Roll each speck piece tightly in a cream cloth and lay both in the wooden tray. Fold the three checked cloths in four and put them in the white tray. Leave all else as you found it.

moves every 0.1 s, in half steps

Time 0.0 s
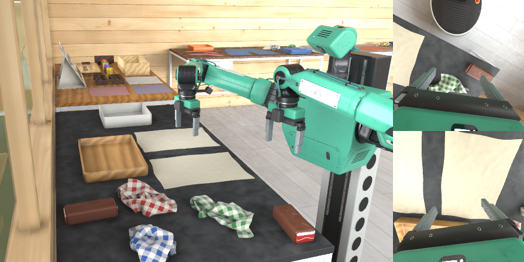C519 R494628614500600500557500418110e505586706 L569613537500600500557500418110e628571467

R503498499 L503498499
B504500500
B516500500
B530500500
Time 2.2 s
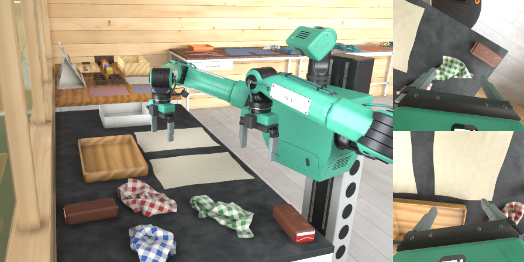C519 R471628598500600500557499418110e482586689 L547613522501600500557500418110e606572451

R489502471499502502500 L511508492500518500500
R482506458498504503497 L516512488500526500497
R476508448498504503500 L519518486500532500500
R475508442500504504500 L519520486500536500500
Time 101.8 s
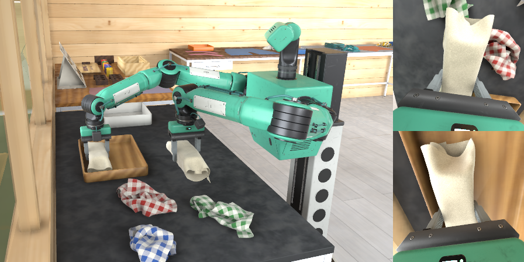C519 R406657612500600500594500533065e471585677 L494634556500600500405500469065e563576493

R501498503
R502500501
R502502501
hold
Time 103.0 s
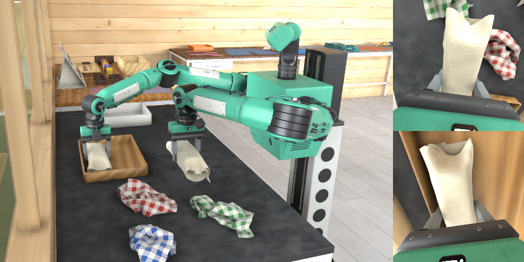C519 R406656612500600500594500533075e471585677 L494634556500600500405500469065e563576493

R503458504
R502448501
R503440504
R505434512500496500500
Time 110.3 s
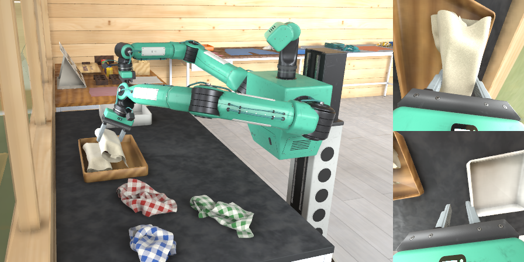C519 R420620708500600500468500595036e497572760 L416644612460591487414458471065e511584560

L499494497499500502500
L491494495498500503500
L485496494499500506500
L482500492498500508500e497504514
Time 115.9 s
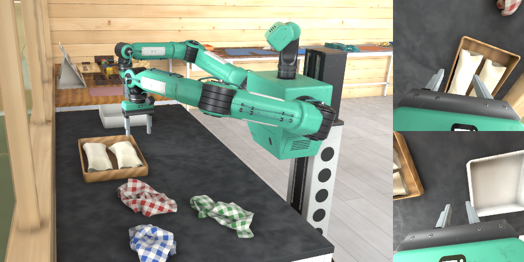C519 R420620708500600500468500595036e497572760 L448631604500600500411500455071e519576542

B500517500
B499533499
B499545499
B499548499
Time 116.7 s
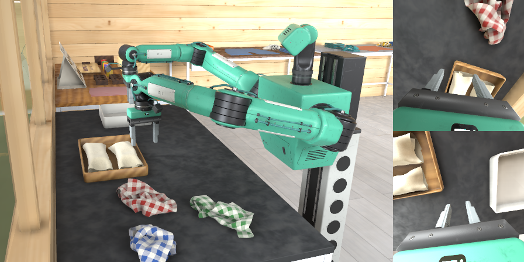C519 R429620684500600500468500595036e505572738 L457631581500600500411500455071e527576520

hold
hold
hold
hold
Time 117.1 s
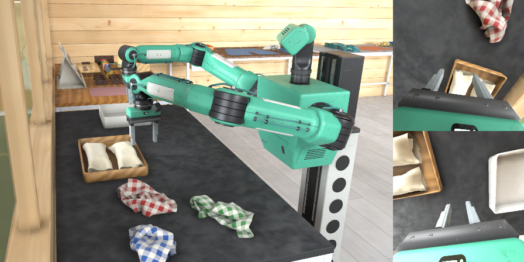C519 R428620686500600500468500595036e505572738 L456631582500600500411500455071e527576520

hold
hold
R509498491500496500497 L510498490500496500497
R519496478500492500500 L523500476500492500500
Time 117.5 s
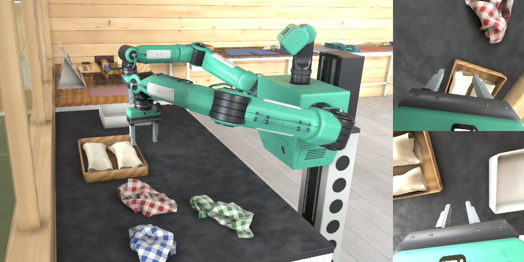C519 R428620686500600500468500595036e505572738 L456631582500600500411500455071e527576519

R533496457500486500500 L540500453500486500492
R546498441500480500497 L555502439500482500487
R558500429500474500500 L567504425500476500500e547496419
R563500420500472500500 L574506417501474498493e557494415
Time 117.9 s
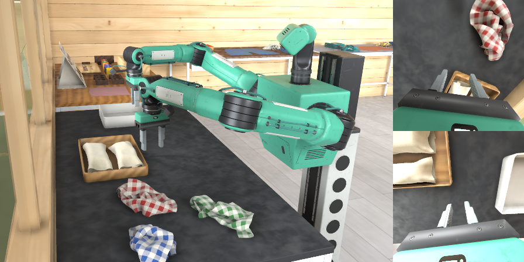C519 R437620674500600500455500589030e505572738 L467632570499600500418499443055e534575505

R566500415500470500500 L575504414501472498500e563496416
R567502413500468500496 L574504416501472498493e568500419
R567504413498468499500e484484471 L572506416500472500500e570502424
R569504413498468499500e482482467 L572506416500472500495e572504428
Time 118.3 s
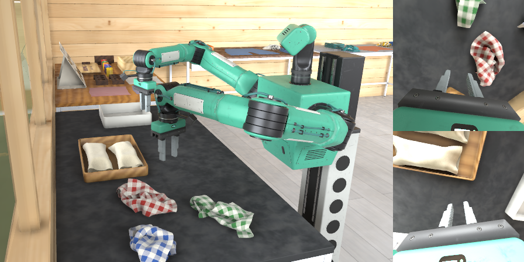C519 R450621657500600500436500577026e503569733 L482633553499600500430500428041e549575488

R570506411498468499500e478482461 L570506420501474498500e574506433
R570508411500466500500e475484454 L566506422501474498496
R568508410500466500500e474482449 L562506425499474497500
R568506410498466499497e472482443 L559506427498476499497
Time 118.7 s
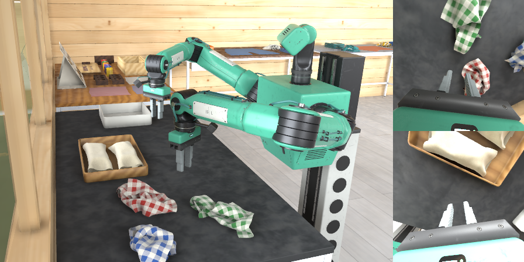C519 R464623638500600501419499559026e498565725 L495635536500600500446500416032e565576474

R566508411498466499497e471484438 L555506434500478500500
R567508412498466499500e472486432 L551508437500478500500
R567510412498466499500e473486425 L547506439500478500500
R569510413500466500500 L545506440498478499496
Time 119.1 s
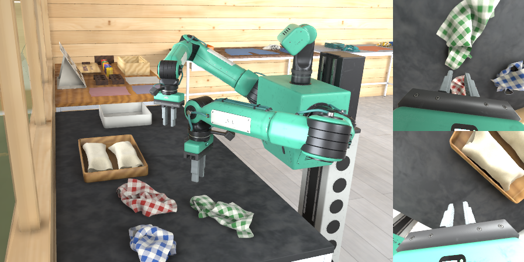C519 R478625619500600500407500538023e493561711 L506636523499600500460500408029e580579466

R568512414500464500500 L543504444499480497500
R568514414498464499500 L543506444501480498500
R567516416498464499500e481494411 L540504444500480500500
R567516416498464499500 L539504446500482500497
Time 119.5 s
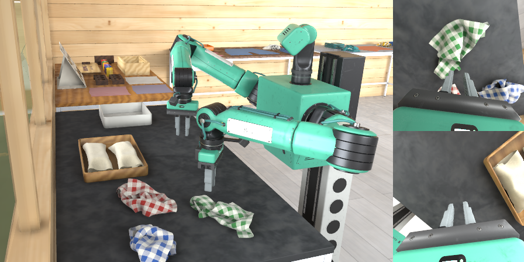C519 R492628601500600500401500513023e488559693 L514638511500600500474500404025e593583461

R568516414498464499500 L537504450500482500500
R566520415498464499500 L536506451500482500500
R564522414498464499500e496506397 L534508455498484499500
R564522414498464499500e500510393 L532508458498484499500
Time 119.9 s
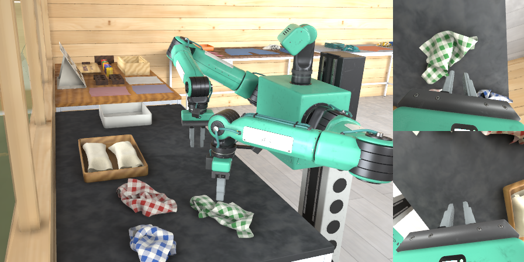C519 R505633583501600500401501486023e486559672 L522639500500600500486500401022e605587458

R562522413499466502500e504514395 L529506464500484500500
R558526413497468501500e507522394 L525508471500486500497
R553530413498470499500e512526397 L521510479500488500500
R549530413498472499500 L517514486498490499500
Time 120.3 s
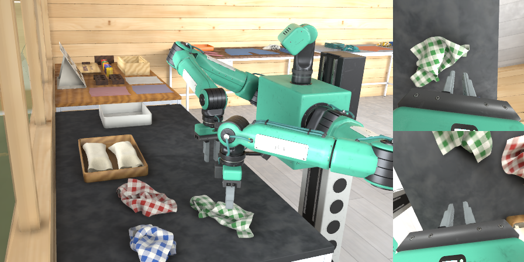C519 R517638564500600500407500463023e488563650 L527642493500600501496501400019e613590457

R545532415500474500500 L514518492498492499500
R541534418497476501500 L512522495500492500500
R537538422497478501500 L511526497500492500500
R533540429497480501500 L509528496500494500500
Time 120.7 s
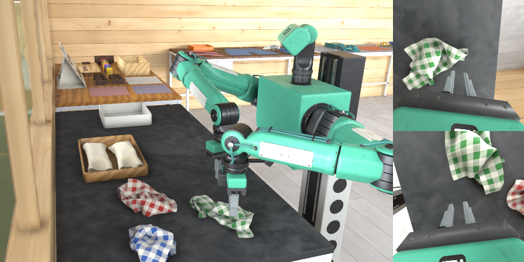C519 R526646546500600500415500447023e492570631 L530647491500600500502500400019e616593457

R529540436500484500500 L505530498500496500500
R523536446500488500500 L504528500e503504499
R516524463497492501500 L503520502499498502500e499496502
R509514480497496501500 L503510504e502496501
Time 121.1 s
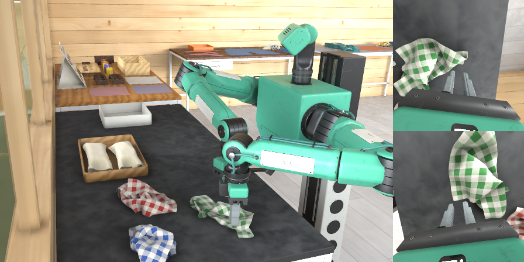C519 R531653534500600501420501440023e497576619 L530653491500600500505500400019e617593457

R504504493 Le497500501
L501498503
hold
hold
hold
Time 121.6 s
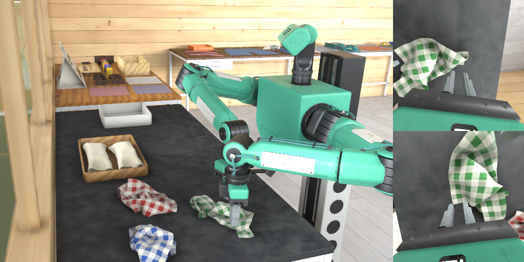C519 R531654533500600500421500439023e498577617 L531653491500600500505500400019e617593457

L501498503
R500500504 L500498504
hold
L500498504
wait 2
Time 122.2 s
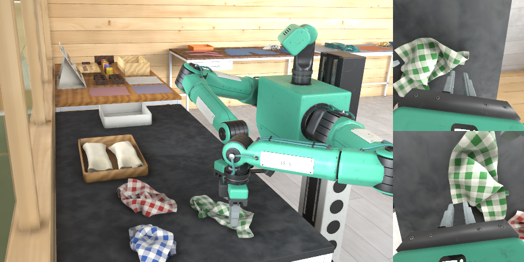C519 R531654533500600500421500439023e498577618 L530653491500600500505500400019e617593457

hold
R501500503 L501502503
R501504503 L501508503
R501510503 L503518502
R503514504 L505526503
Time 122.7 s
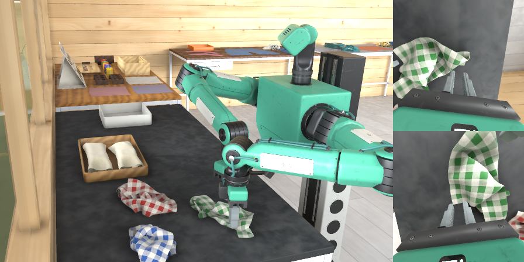C519 R531656533500600500421500439023e498578618 L530655491500600500505500400019e617594457

R503516504 L507528504
R502516501 L509522505
R502514501 L512516507
R501512503 L515512506
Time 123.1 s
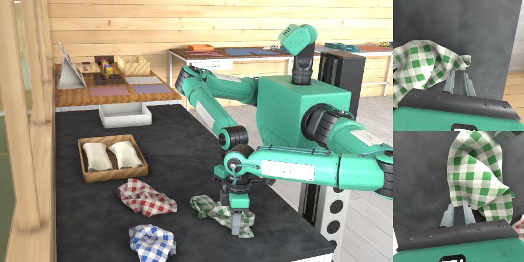C519 R531659533500600500421500439023e498580617 L532661492500600500505500400019e618596456

R501510503 L510510506
R501508503 L507508504
R501506503 L503506502
R501504503 L502504501
